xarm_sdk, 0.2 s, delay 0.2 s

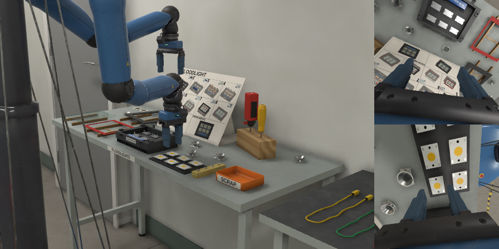R 428 -178 58, 0 0 -100, -97 26 0, 45. L 624 -21 292, 0 0 -100, 0 100 0, 94. Base. Camera -870 -1159 557, 79 56 -26, 58 -82 0
right.set_servo_cartesian([427.8, -178.2, 58.3, 179.9, 0.2, -105.2])
right.set_gripper_position(411)
left.set_servo_cartesian([624.3, -21.5, 292.2, -180.0, 0.0, -180.0])
left.set_gripper_position(850)
base.move(0.0, 0.0, 0.0)

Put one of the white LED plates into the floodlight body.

right.set_servo_cartesian([428.0, -178.8, 51.6, 180.1, -0.1, -105.2])
base.move(0.0, -0.1, 0.0)
